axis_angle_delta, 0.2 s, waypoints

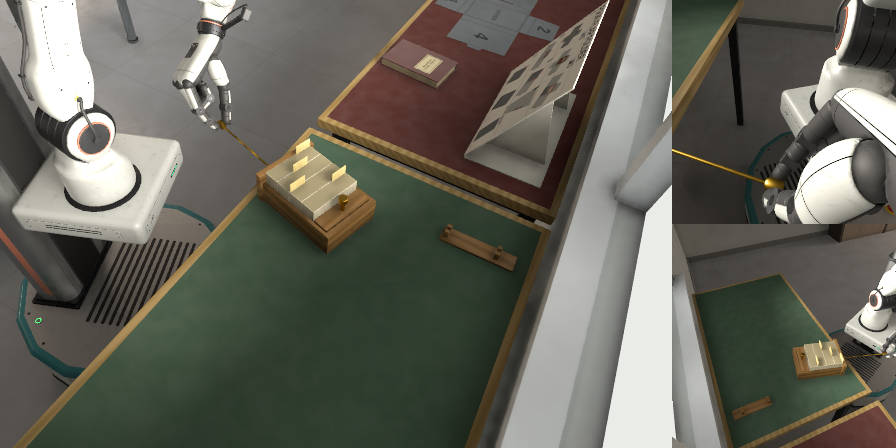R 303 172 787, 37 -29 -88, -63 -78 -1, 1, tips 23 51 177, 23 83 178, 10 64 89, -14 61 79, -31 60 72. Base. Camera 635 -710 1567, -2 62 -79, 99 11 7

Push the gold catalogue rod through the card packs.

position: 0.0 -0.2 0.0; rotation: -0.04 0.00 1.00 1.4; gripper: 0.1; thumb: 0.3 1.8 -0.6; index: 0.3 -1.8 -0.7; middle: 0.0 -0.1 0.0; ring: -0.1 0.0 0.0; little: 0.1 -0.1 0.1
base: 0.0 0.0 0.0
